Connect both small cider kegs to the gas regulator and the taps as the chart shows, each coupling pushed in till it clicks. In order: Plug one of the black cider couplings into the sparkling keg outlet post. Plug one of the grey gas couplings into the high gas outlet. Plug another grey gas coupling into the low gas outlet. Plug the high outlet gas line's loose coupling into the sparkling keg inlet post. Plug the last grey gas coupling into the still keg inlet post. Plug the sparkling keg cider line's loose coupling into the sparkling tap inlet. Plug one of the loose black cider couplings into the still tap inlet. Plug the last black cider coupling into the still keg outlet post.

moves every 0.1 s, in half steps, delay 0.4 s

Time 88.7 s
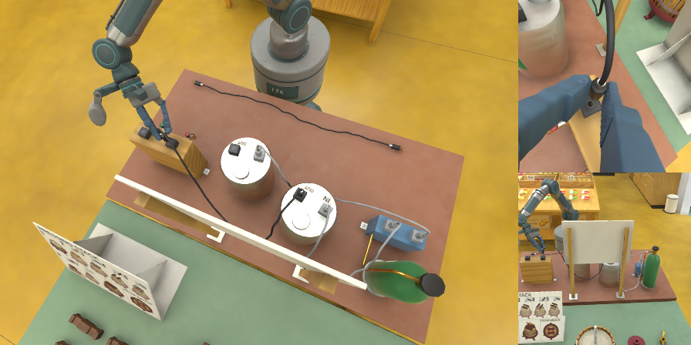C570 R412678343531571437411497454018e464593435

R504516502
R502516502
R502520502
R504526502
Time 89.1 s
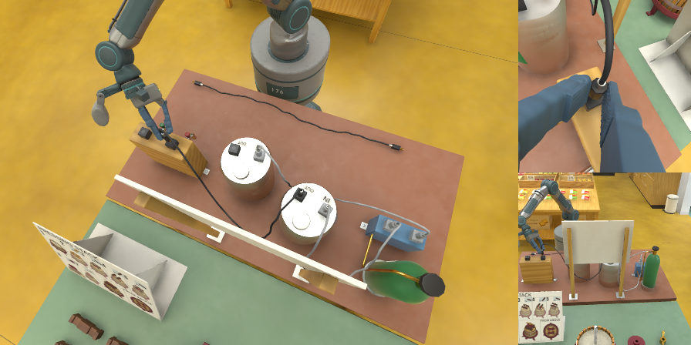C570 R411682345531571437411497454018e462594434

R504528502
R504534502
R504532502
hold
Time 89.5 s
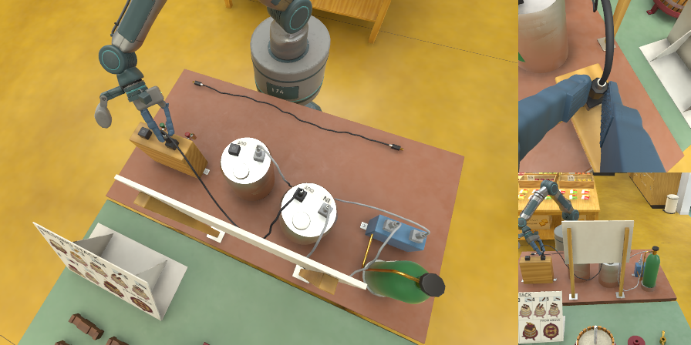C570 R411685345531571436411497454018e461595434

hold
hold
hold
hold
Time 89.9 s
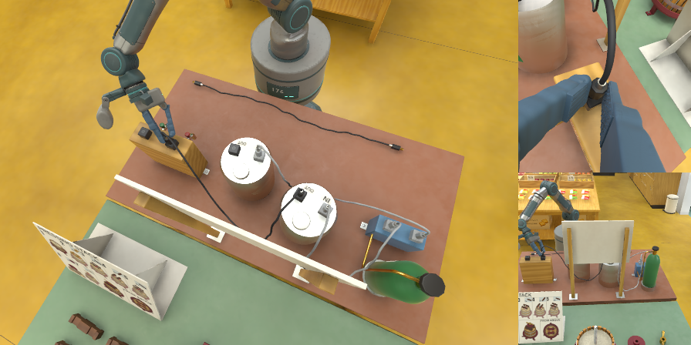C570 R411686345531570435411497454018e460596433

hold
hold
R504514504
R504502504504500502520
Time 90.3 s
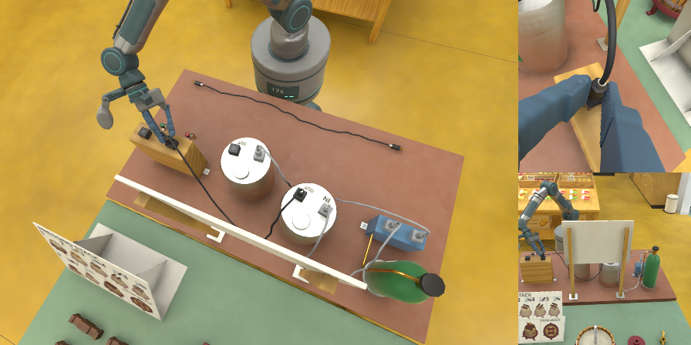C570 R411686345531570435411497454018e460596433

R504500504
hold
hold
R504496504
R498490506
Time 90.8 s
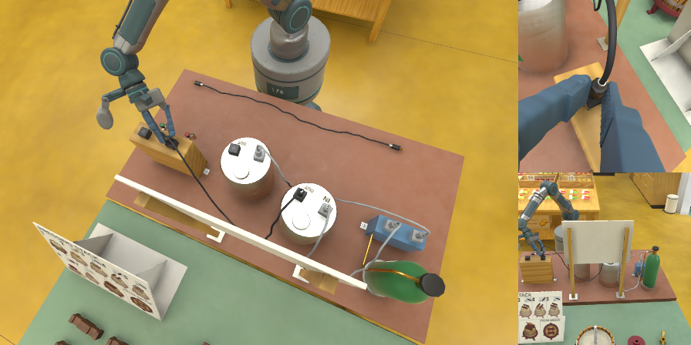C570 R411686345531571436411497454018e460595433

R492484510
R489472526
R488468545
R493474574500498500500
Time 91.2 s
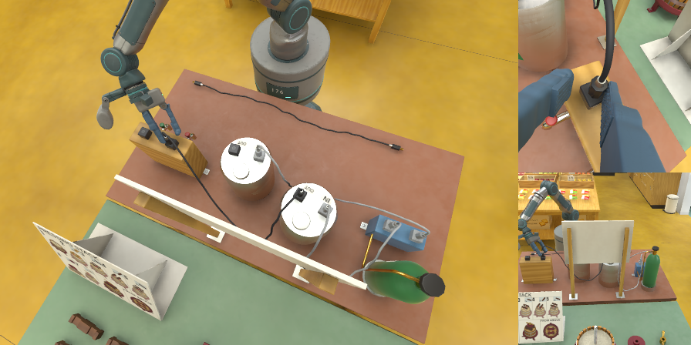C570 R411687345530571437411497454038e461595434

R502490594500494500500
R508504586502482502500
R513512564502470502500
R514518545502462502500
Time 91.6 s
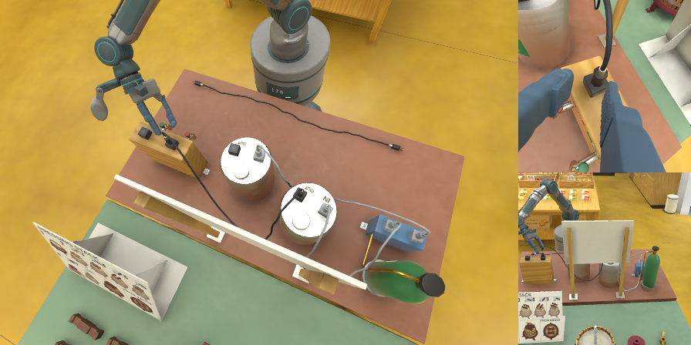C570 R409682352530571437411497454038e461593437

R514518539502460504500
R514516537500460504500
R514516537500460504500
R514516535500460502500
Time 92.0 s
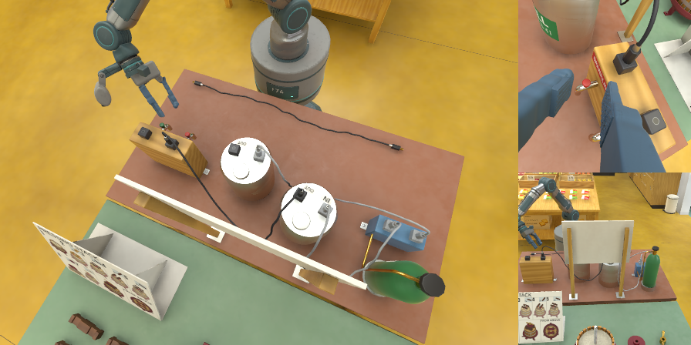C570 R410683368539572442419496441038e461592443

R513516533500460502500
R513516531500460504500
R511516532500462504500
R511514532500462504500
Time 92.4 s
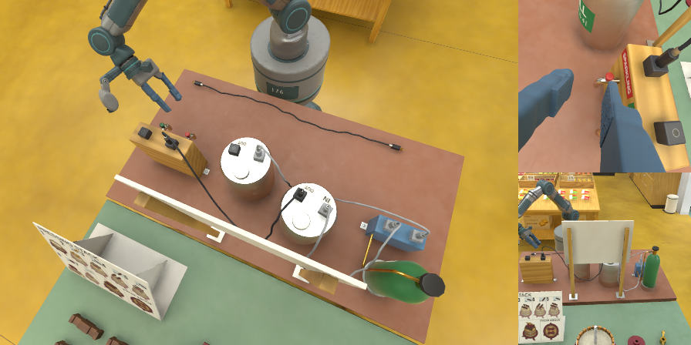C570 R412687376552573456440494420038e455596442

R511514532500462502500
R509514530500460502500
R509516530500460502500
R509514528498462504500
